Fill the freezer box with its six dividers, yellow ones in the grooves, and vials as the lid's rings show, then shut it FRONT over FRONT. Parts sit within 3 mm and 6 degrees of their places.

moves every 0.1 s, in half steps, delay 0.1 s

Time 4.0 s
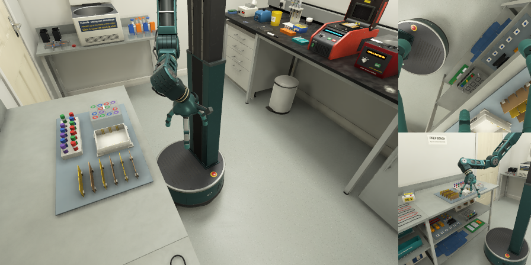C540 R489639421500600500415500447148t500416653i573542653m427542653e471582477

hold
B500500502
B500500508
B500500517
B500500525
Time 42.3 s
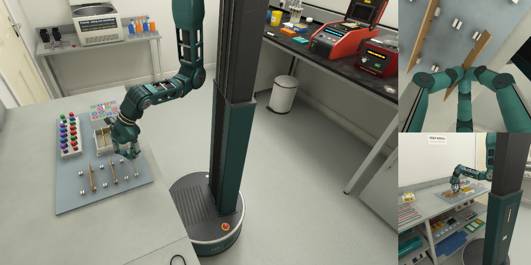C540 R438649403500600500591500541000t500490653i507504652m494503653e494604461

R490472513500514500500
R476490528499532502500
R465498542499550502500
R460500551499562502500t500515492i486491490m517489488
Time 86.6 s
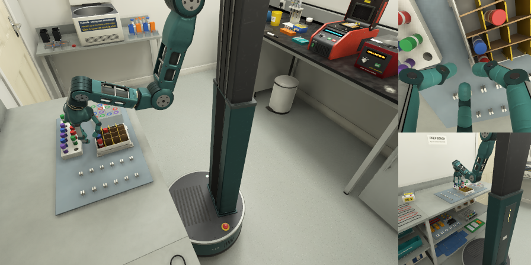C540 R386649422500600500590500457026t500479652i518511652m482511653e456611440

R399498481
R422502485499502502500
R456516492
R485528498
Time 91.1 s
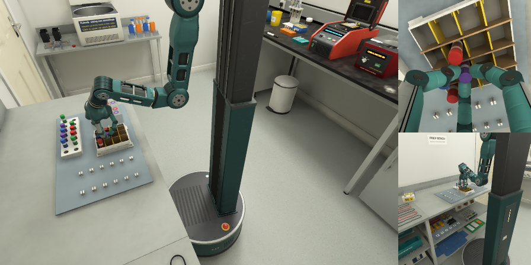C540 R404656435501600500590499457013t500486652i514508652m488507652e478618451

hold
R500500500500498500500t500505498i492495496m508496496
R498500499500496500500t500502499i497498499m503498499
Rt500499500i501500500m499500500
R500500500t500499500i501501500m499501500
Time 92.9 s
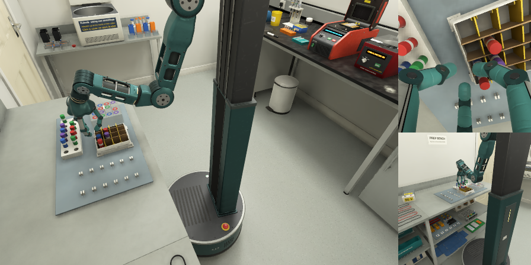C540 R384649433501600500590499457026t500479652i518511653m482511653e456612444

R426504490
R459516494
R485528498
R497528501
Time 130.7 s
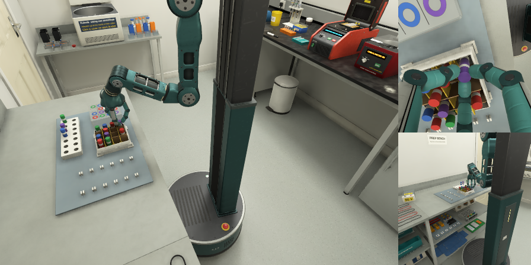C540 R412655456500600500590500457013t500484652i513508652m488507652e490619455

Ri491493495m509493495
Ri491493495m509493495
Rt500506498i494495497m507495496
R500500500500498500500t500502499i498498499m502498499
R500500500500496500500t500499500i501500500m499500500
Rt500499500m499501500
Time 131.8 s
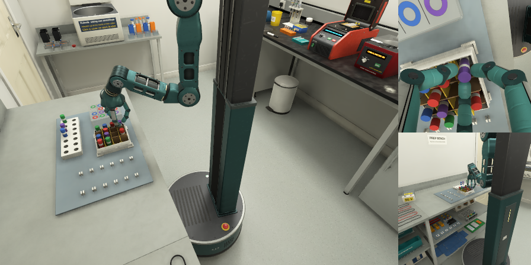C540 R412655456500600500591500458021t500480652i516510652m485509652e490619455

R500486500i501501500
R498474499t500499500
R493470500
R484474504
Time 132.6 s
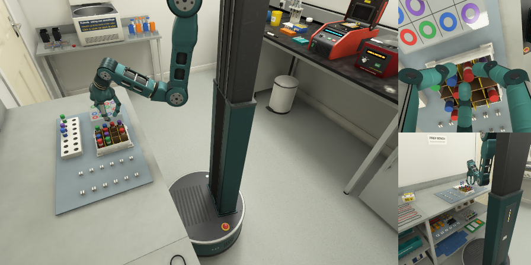C540 R400649458500600500591500458025t500479652i518510652m482510653e478619454

R385500519
R384500521
R384498521
R385498519
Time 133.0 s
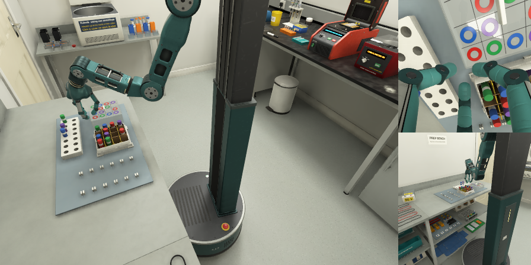C540 R375649462501600500590499457025t500479652i518510652m482510653e456612455

R385500519
R390500520501502503500
R409500515
R433504511
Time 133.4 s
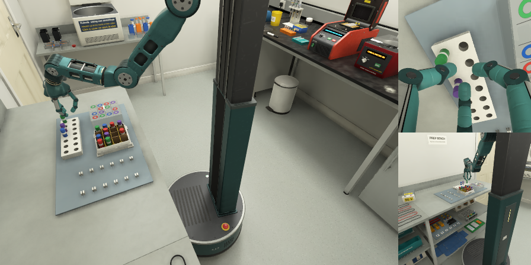C540 R348649467501600500590499457025t500479652i518510652m482510653e430595457

R464518506
R487530502
R500530500499500502500
R500522500
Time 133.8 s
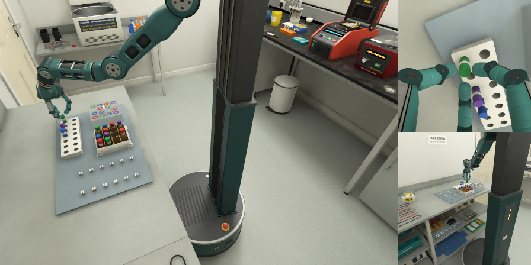C540 R344653468501600500590499457025t500479652i518510652m482510653e425590457

R500512500
hold
hold
hold
R503502499t500504500i496498500m504497500
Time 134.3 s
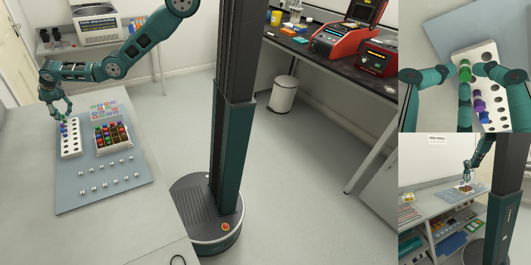C540 R343655468500600500590500456025t500479652i518510652m482510652e425590458

hold
R500502500t500504500i496498500m505497500
Rt500504500i496498500m505497500
Rt500504500i496498500m505497500
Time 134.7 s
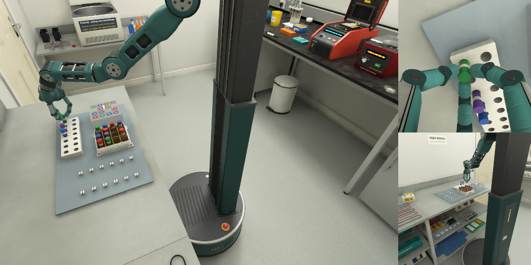C540 R344656468500600500590500457017t500483652i514508652m486508653e425590458

Rt500501500i498499499m502499499
Rt500503498i494497497m506496496
R500498500t500507496i490494494m510494493
R500486500t500508496i489494494m511493493
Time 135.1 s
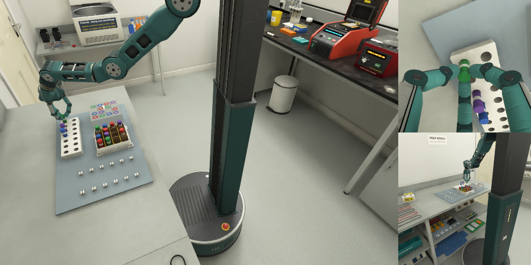C540 R344656468500600500590500456014t500484652i513508653m488507653e425590458

R500468500
R500440500
R501422498
R505432499
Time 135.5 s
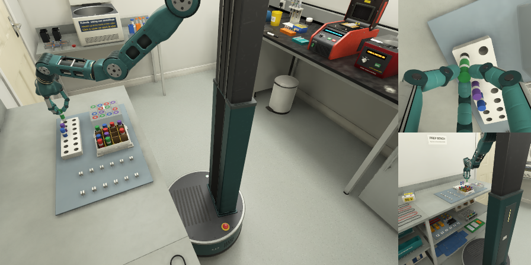C540 R344646468500600500590500456013t500484652i513507652m488507652e425591458

R515456495
R544480485
R578494472
R602500464
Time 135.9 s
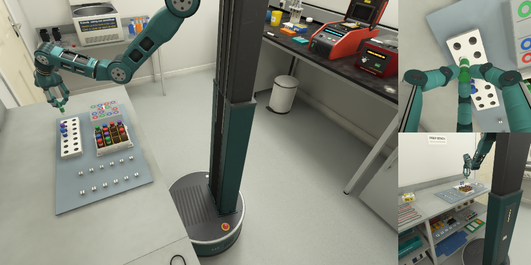C540 R350638466500600500590500457013t500484652i513507652m488507652e429594457

R615500460
R620502461
R618502460
R618504460
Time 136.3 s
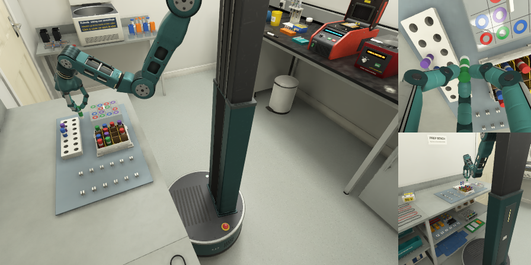C540 R375638457499600500590501457013t500484652i513507652m488507652e448608453

R618506460
R614506462
R603508465
R574508475
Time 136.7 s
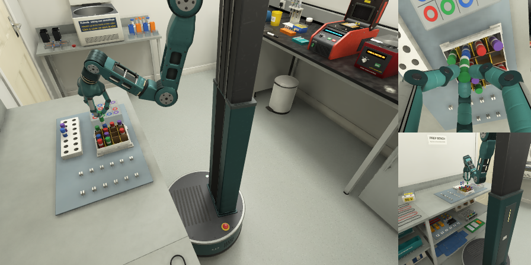C540 R400638448499600500590501457013t500484652i513507652m488507652e468617451

R542506485
R515504495
R503502499m509494495
hold
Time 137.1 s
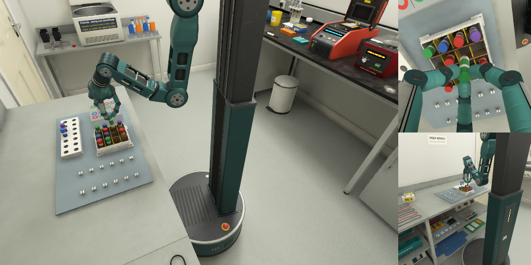C540 R408639446500600500590500456013t500484652i513507652m488507652e477618452

hold
R500526500
R500552500502500501500
R500562500
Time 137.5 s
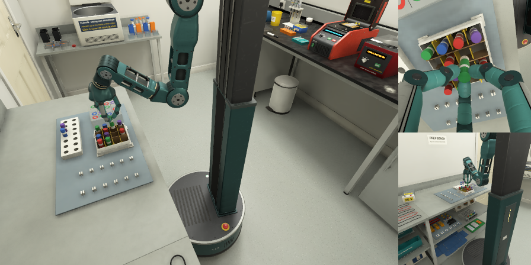C540 R408643446500600500590500456013t500484652i513507652m488507652e478619452

R500560500
R502546501
R500528500
R500512500
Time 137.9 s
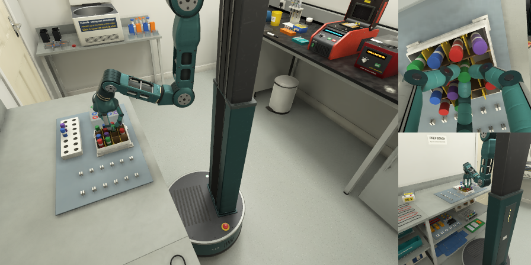C540 R408654446500600501590500457013t500484652i513507652m488507652e484619454

hold
hold
R500500500500498500500t500504498i495496497m505497497
R500500500500496500500t500501500i499500500m501500500
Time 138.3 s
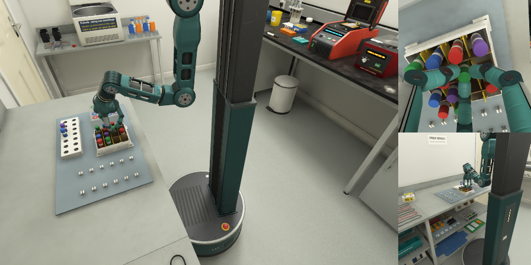C540 R408655446500600501590501457013t500484652i513507652m488507652e485619454

Rt500499500i501500500m499500500
Rt500498500i501501500m499501500
Rt500498500i502501500m498501500
Rt500497500i502501500m498501500
Ri503502500m498501500
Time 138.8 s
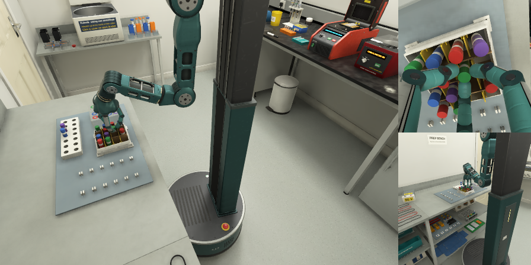C540 R408655446500600501591500458018t500482652i515509652m486508653e485619454

R500498500m497502500
R500486500t500499500i502501500m497502500
R498474499
R494470499
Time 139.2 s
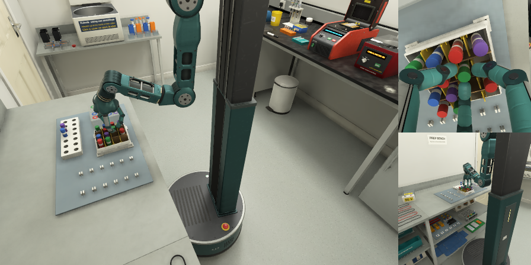C540 R408654446500600501591500458024t500480652i517510652m483510652e485619454

R487474499
R459484498
R427494498
R404500496
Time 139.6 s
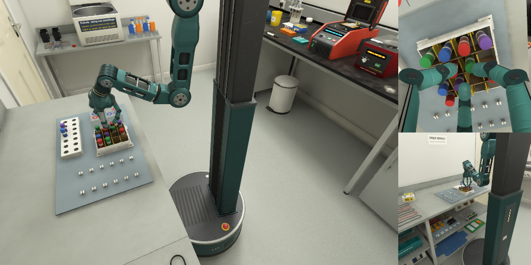C540 R404649445500600501591501458025t500479652i518510652m482510653e478619452

R391502495500502500500
R386500494
R386498494
R388498495
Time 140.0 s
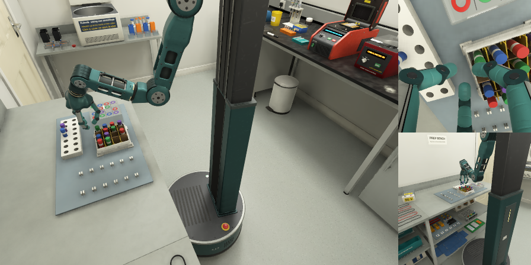C540 R378649444501600501590500457025t500479652i518510652m482510653e453611448

R393500496499502502500
R414502495
R439504496
R468518499
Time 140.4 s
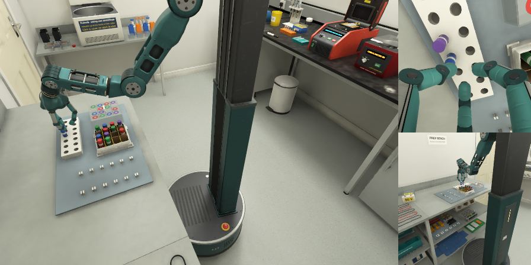C540 R357649443501600500590499457025t500479652i518510652m482510653e436600446

R488530500
R500528500
R503520499
hold
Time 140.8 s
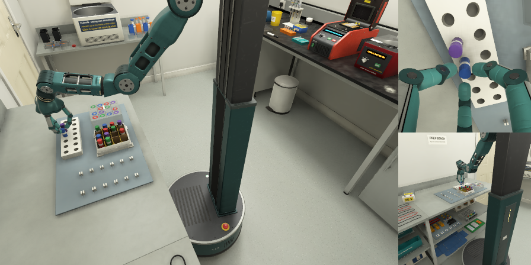C540 R355654443500600500590500457025t500479652i518510652m482510653e435599446

R500504500
hold
hold
R500500500t500502500i498499500m503498500
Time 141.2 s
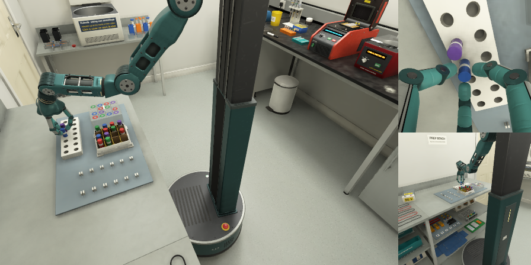C540 R355655443500600500590500456025t500479652i518510652m482510653e436600446

R500502500t500505500i496498500m505497500
Ri496498500
Rt500505500i496497500m505497500
Rt500504500i495497500m505497500
Rt500501500i498499499m503498499
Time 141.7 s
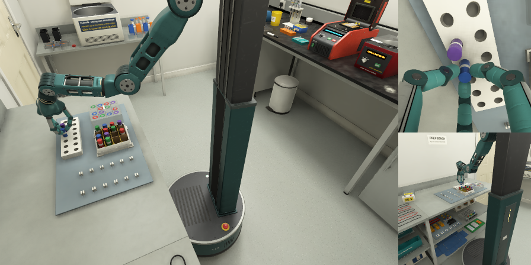C540 R355656443500600500590500457016t500484653i514508653m486508653e436600446

Rt500504498i494496496m506496496
R500498500t500508495i490494493m510494493
R500488500i489494493m511494493
R500472500i490494494
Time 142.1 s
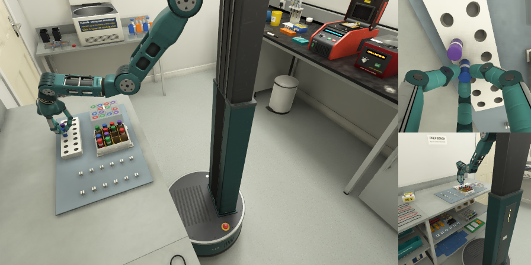C540 R355655443500600500590500457013t500485652i513508652m488507652e436600446

R500446500i490494495
R500426500
R503432499
R510450499
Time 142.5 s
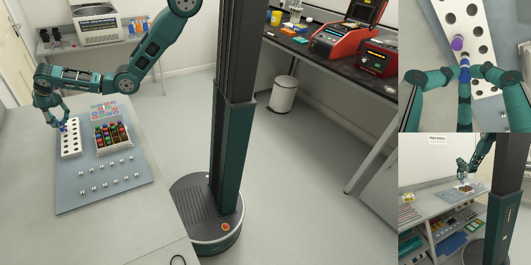C540 R355645443500600500590500456013t500485652i513508652m488507652e435599446

R535474493500504500500
R562492486500506500500
R590500482501508498500
R607500478499508497500
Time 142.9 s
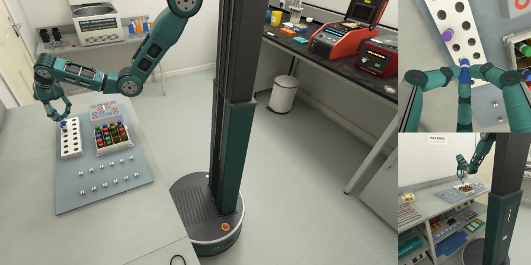C540 R362638442499600500589501454013t500485652i513508652m488507652e439602445

R615500476499508497500
R617502477501510498500
R615504476501510498500
R612504477499510497500
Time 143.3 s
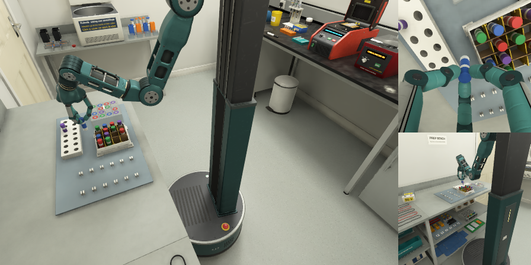C540 R386638437499600500586501449013t500485652i513508652m488507652e457612445

R610506478499510497500
R599508480501508498500
R569506486501506498500
R537504492
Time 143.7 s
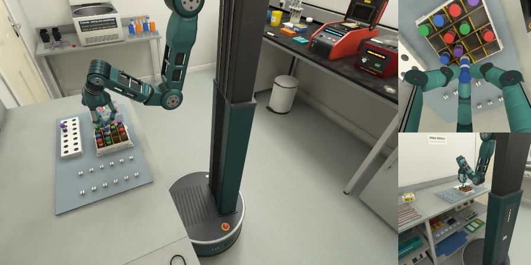C540 R412639432499600501582501442013t500485652i513508652m488507652e476618447

hold
R501502498
hold
hold
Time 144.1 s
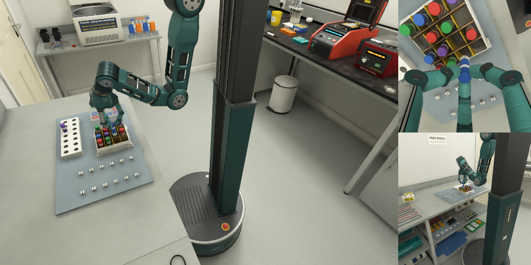C540 R415639431500600500581500442013t500485652i513508652m488507652e477618448

hold
hold
R500532500
R499560502
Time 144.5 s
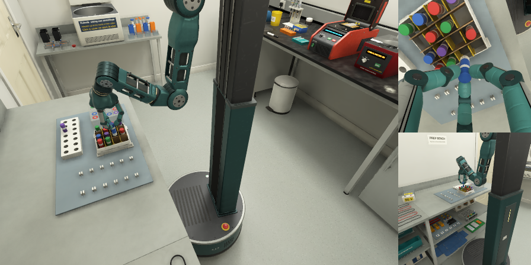C540 R415639431500600500581500442013t500485652i513508652m488507652e477618448

R499566502
R500558500
R500540500499500502500
R500522500
